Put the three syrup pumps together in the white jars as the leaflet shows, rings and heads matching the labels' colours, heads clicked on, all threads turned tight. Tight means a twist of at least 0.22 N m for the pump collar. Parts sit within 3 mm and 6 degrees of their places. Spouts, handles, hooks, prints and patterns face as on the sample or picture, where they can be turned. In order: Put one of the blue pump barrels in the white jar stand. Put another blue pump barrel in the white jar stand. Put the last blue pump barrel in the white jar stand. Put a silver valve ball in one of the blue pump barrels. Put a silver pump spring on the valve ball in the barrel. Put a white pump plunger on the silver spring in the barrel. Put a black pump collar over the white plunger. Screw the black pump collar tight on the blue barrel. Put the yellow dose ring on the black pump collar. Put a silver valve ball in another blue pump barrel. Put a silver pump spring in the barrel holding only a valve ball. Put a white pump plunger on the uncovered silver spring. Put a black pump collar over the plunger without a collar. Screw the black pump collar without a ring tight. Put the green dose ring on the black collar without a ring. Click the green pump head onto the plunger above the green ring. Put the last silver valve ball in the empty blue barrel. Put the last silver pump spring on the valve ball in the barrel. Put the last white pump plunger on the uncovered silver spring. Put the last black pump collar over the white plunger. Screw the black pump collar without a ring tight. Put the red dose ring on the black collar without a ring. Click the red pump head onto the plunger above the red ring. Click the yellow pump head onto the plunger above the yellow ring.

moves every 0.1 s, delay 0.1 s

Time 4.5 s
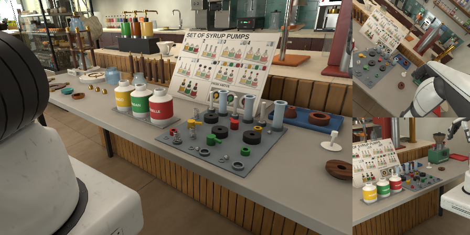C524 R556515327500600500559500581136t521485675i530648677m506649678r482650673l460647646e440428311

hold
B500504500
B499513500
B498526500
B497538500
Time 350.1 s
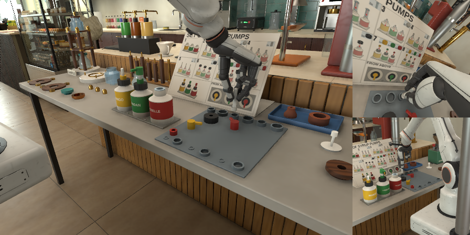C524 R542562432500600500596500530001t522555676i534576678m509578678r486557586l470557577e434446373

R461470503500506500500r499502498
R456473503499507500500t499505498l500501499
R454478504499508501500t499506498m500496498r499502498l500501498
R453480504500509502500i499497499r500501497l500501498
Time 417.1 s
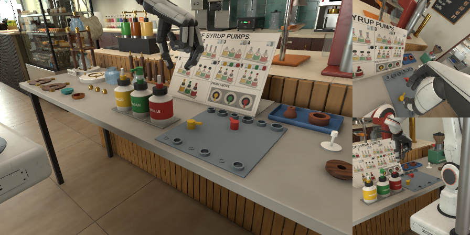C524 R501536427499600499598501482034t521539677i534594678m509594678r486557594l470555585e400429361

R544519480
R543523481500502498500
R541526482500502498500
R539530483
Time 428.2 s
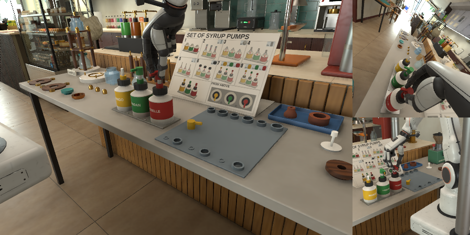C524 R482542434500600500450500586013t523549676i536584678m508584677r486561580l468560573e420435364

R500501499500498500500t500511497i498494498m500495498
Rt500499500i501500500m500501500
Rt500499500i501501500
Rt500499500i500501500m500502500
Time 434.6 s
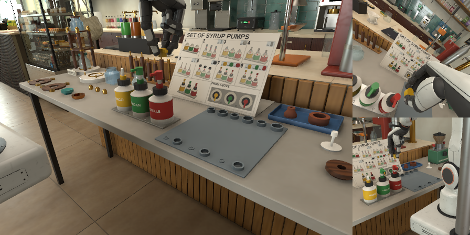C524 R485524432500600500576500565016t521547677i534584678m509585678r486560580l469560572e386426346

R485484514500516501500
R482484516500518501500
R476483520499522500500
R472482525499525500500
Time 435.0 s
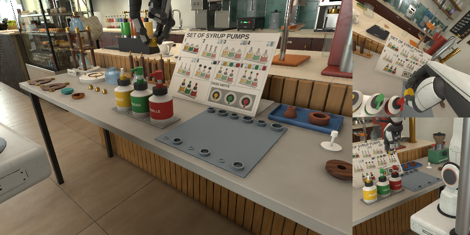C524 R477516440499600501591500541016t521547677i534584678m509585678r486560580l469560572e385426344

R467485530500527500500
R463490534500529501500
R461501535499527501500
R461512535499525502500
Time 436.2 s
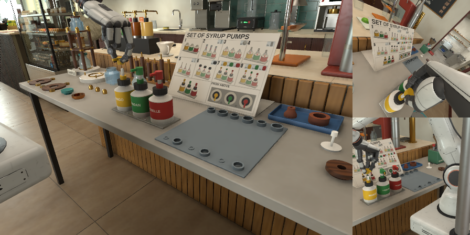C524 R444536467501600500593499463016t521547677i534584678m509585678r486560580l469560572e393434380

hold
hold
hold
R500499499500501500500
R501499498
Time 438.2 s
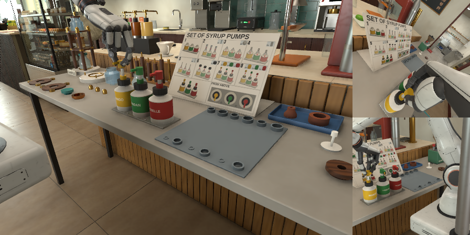C524 R445538467501600501591499458016t522547677i534583679m509585678r485561579l469560572e393434382

R501503499500501500500
R500504498
R500505498
R500505499
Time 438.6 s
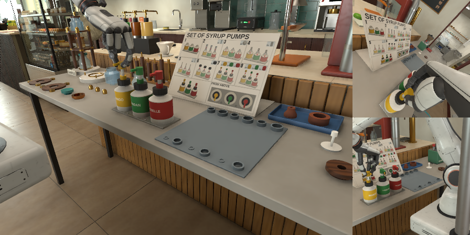C524 R445540467501600500590499456016t522547677i534583679m509585678r485561579l469560572e394435383

R500505499
R500506499
R500507498
R500499499
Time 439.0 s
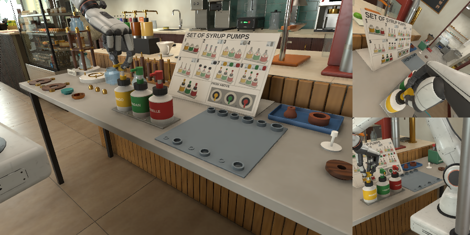C524 R445541467501600501590499456016t522547677i534583678m509585677r485561579l469560572e394435384

hold
hold
R500499498
hold
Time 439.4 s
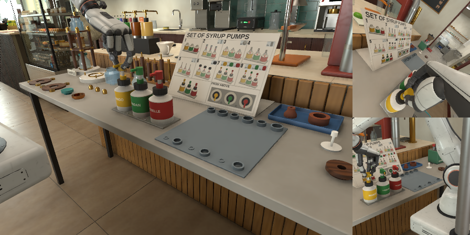C524 R445541467501600500590499456016t522547677i534583679m509585677r485561579l469560572e394435384

hold
Rt503522493i497488495m499492497r500500501l501499501
Rt505535486i496481492m499485493r500500502
Rt506543481i495477490m499481491r500500501
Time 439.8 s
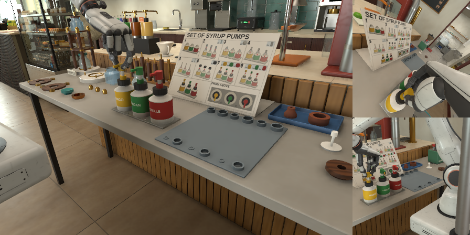C524 R445541467501600500590499456015t522547677i534583678m509585677r485560580l469559572e394435384

R500501499t506543481
R500504499i495476490r500501499
R500506498l500501499
R500508498r500501499
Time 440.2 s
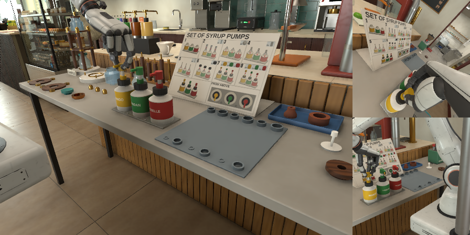C524 R445541467501600501590499456014t522548676i534583678m509585677r486561580l469559573e394435384

R500509498
R500511498
R500511498
R500512498t504543481i495478491m499480491
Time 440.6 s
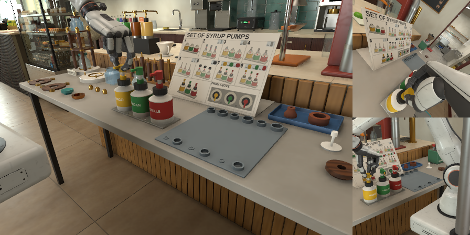C524 R445542467501600501590499456014t522548676i534583678m509584677r486561580l469560572e394435384

R501500499500500500500
hold
hold
R500500498
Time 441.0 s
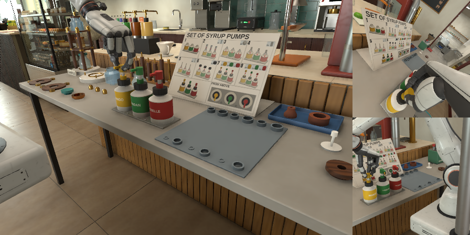C524 R445542467501600501590499456014t521548676i534583678m509585678r486561580l469560572e394435384

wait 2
Rt505539484i496480492m499481491
R500501498t502518494i498491497m499491496
Rt500499500i500501500m499500500
Rm500501500
Rt500499500i500502500m501502500
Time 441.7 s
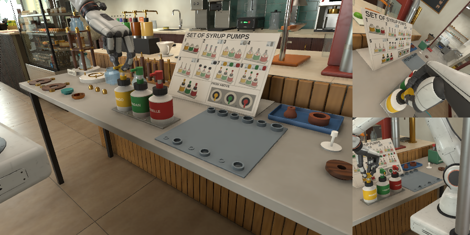C524 R445542467501600501590499456015t521548676i534584678m509585678r486561580l469560572e394435384

Rt500499500i500502500m501502500
Rt500497500i500504500m500504500
Rt500493500i500508500m500508500r500497504l501498505
Rt500495500i500506500m500506500r500498505l500498504
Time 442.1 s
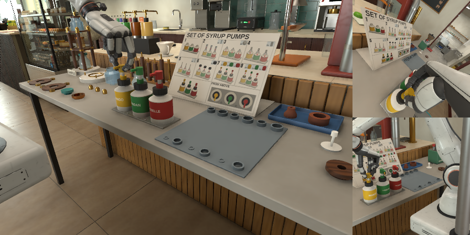C524 R445543467501600501590499456022t521544677i534587678m509589678r486561580l469560572e394435384

Ri500503500m500502500r500497509l501497508
Rm500499500l500500505
R500494498t500501500r500500505l500501504
R500487498r500500503l501500502
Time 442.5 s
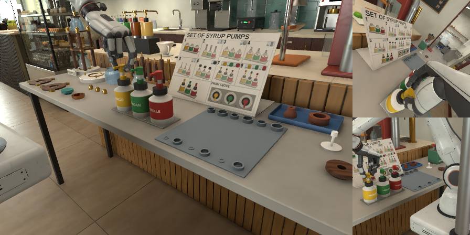C524 R445543467501600501590499456032t521540676i534593678m509594678r486558588l469556579e394435384

R499478498r500500503l501500502
R498470497r500500503l501499502
R495468493r500500502
R491471487l500499501
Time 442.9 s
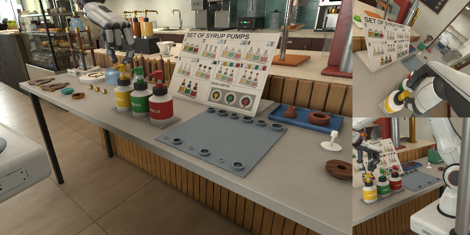C524 R444536467501600501590499456031t521541677i534593678m509593678r486558592l469557582e393434380

R490478485l500499501
R492486487
R495493493
hold
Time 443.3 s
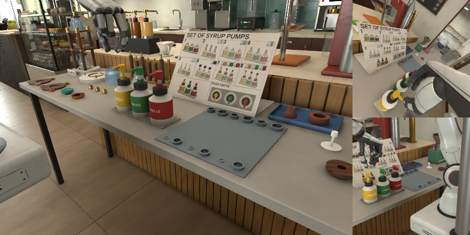C524 R441525462502600501590499456031t521541676i534593678m509593678r486557594l469556584e391431372

hold
hold
R506499495t500499500i500501500m500501500
R514499491t500498500
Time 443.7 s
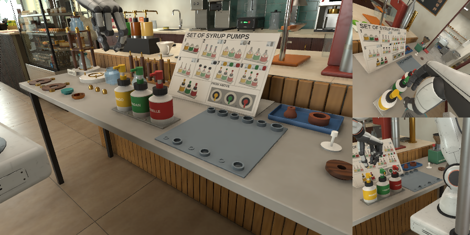C524 R440524461501600501590499456031t521541677i534593678m509593678r486557594l469556584e391431372

R526505486499499501500
R536511482
R539517480500499501500
R536518481500498501500
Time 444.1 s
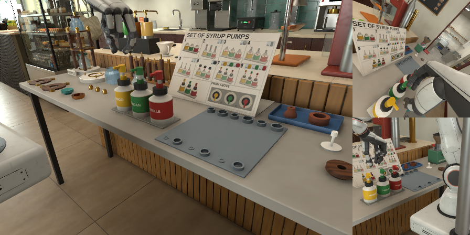C524 R451526456500600500590500457034t521539677i534594678m509594678r486557594l469556584e393430371

R526516486
R515513492
R506507496
hold
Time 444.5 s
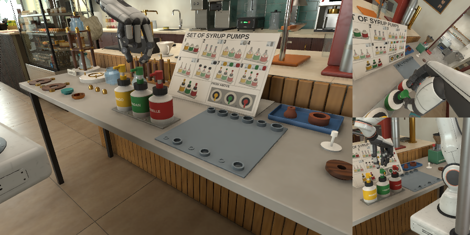C524 R463534451498600499591501459034t521539677i534594678m509594678r486557594l469556584e396431371

R499499499
hold
hold
hold
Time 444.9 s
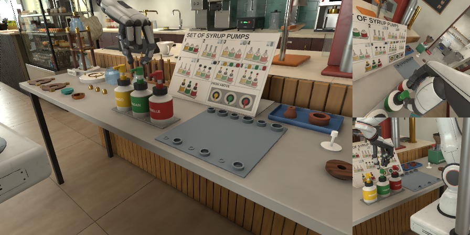C524 R463534451499600500591501459034t521539677i534594678m509594678r486557594l469556584e396431371

R501507499
R501515499500500499500
R500518499
R500514500
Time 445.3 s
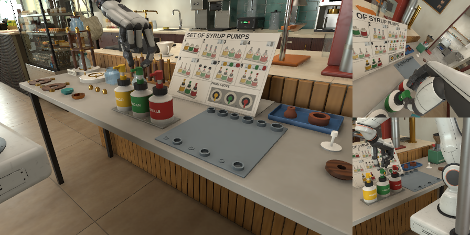C524 R463537451499600499591500459034t521539677i534594678m509594678r486557594l469556584e397431372

R500508499
hold
hold
Rt500503500i500496500m500497500
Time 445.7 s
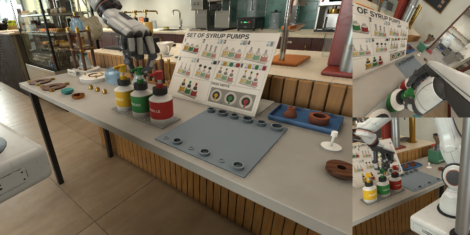C524 R463542451500600499591500459034t521539677i534594678m509594678r486557594l469556584e397432374

Rt500505500i500494500m500495500
Rt500505500i500494500m500495500
Rt500504500i500493499m500495500
Rt500504500i500493499m500495500
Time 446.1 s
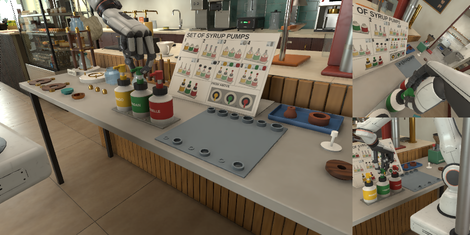C524 R463542451500600499591500459023t521544677i534588678m509589678r486557594l469556584e397432374

Rt500504500i500494500m500495500
Rt500499500i500501500m500495500
Rt501504499i499499499m500499499l501500500
Rt501511497i499496498m499497498r500500497l501500498
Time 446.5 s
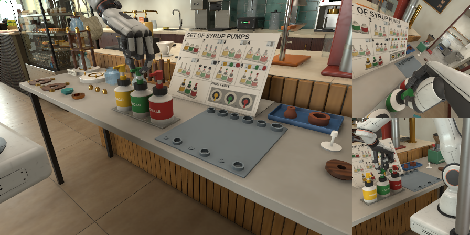C524 R463542451500600499591500459020t521543677i534584678m509584678r486557594l469556584e397432374

Rt501513497i499495499r500500496l501501496
Rt501511497m500496498r500500496
Ri499494498m500495498r500500496l501501496
Rr500500496l501501497
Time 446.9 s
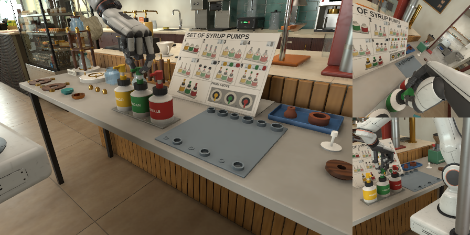C524 R463542451500600499591500459017t521546676i534584678m509585678r486557590l470556581e397432374

Rr500501496l500501497
Rr500501496l500501497
hold
Rr499501496l500501497
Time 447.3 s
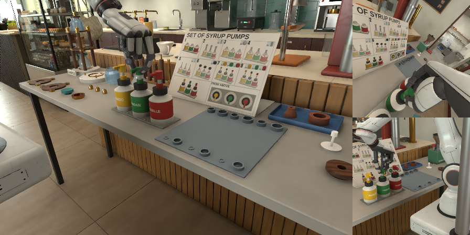C524 R463542451500600499591500459017t521546676i534584678m509585678r486558585l470558577e397432374

R499499499500499500500
R499499499500498500500r499501497l500501497
hold
R500499499501499500500r500502498
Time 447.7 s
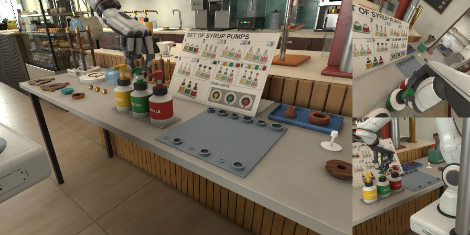C524 R463542451500600499592500460017t521546676i534584678m509585678r486559581l469559573e397431373

hold
hold
Rt500508498i499496499m500497499
Rt500503500i500499500m500499500
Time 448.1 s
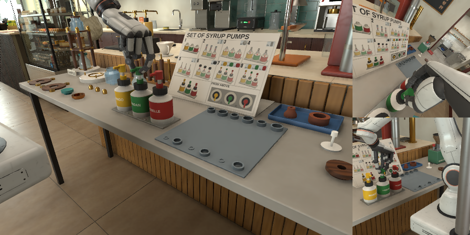C524 R463542451500600500592500461017t521546676i534584678m509585678r486560579l469559572e397431373

Rt500499500i500501500m500501500r500499500
Rt500499500i500501500m500501500
Rt500498500i500502500m500502500
Rt500498500i500502500m500502500
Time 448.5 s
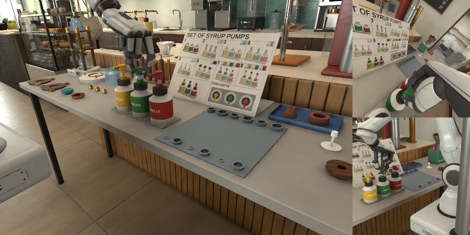C524 R463542451500600500592500461020t521544677i534585678m509586678r486559580l469559572e397431373

Rt500495500i500506500m500506500r500500502l500499502
Rt501497500i500506500r500497504
Rr500498508l501497507
Rr500499506l501498505
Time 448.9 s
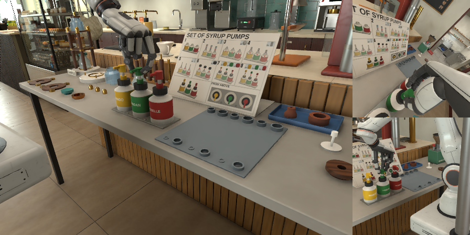C524 R463542451500600500592500461030t521540677i534591678m509592678r486558582l469558574e397431373

Rr500500504l502497505
R500493499r500500503l501498504
R500485499r500500503
R501475499r500500503l500500502
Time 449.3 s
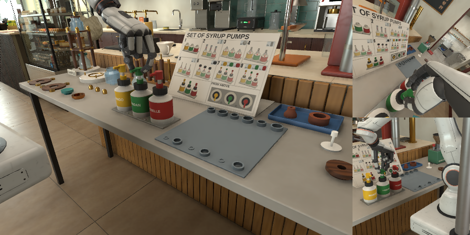C524 R463540451500600500592500461031t522540677i534592678m509593678r486557589l470554581e397431372

R503470499r500500503l500501502
R510469500r500500503
R517472501l500501502
R516481500
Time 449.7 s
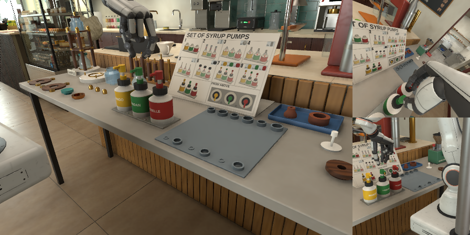C524 R466528451500600500592500461031t522540677i534592678m509593678r486557593l470555584e396430369

R512489500
R506495500
R502497499
hold
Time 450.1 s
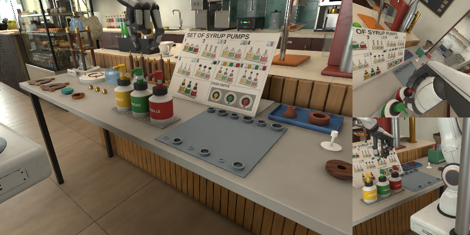C524 R470523452500600500592500461031t522540677i534592678m509593678r486557594l470556585e397430369

R500499499
hold
hold
hold
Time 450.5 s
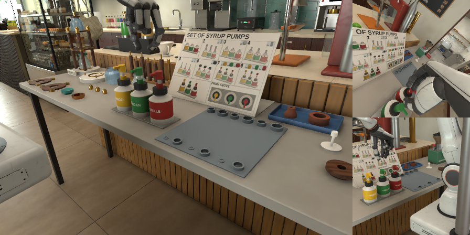C524 R470523452500600500592500461031t522540677i534592678m509593678r486557594l470556585e397430369

hold
hold
hold
hold
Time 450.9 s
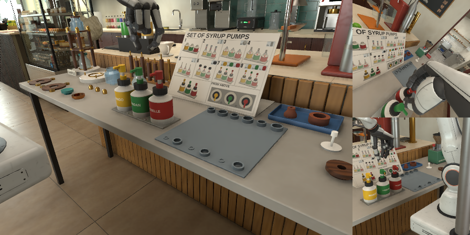C524 R470523452500600500592500461031t522540677i534592678m509593678r486557594l470556585e397430369

done
